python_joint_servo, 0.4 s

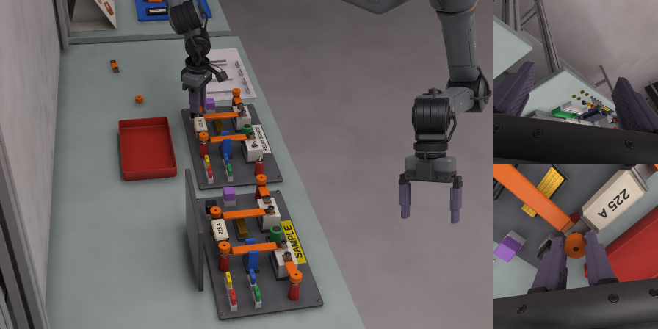R joints 76 54 -118 113 -55 -22 -148, 337 -282 110, 0 0 -100, 93 38 0, 26. L joints -19 15 20 126 17 -89 -16, 363 505 237, 31 41 -86, -26 90 34, 94. Torso joints 628. Base. Camera 1332 897 1098, -57 -55 -61, -72 69 5
right.servo_j([1.323, 0.950, -2.062, 1.973, -0.966, -0.389, -2.589])
right.gripper.move(0.026)
left.servo_j([-0.323, 0.261, 0.353, 2.201, 0.292, -1.549, -0.281])
left.gripper.move(0.094)
torso.move(0.628)
base.move(0.000, 0.000, 0.000)

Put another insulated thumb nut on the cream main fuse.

right.servo_j([1.297, 0.935, -2.067, 1.944, -0.937, -0.397, -2.606])
right.gripper.move(0.000)
